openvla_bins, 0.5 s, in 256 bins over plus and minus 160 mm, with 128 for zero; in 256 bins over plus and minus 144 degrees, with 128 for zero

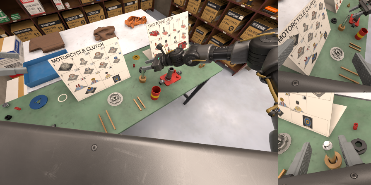R 42 -178 683, -77 3 63, 36 -80 48, 51. L -449 -111 389, 62 -23 75, 71 58 -40, 110. Base. Camera 671, 0 -51 -86

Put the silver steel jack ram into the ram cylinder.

118 139 156 128 128 128 118 128 128 128 128 128 128 255 128 128 128
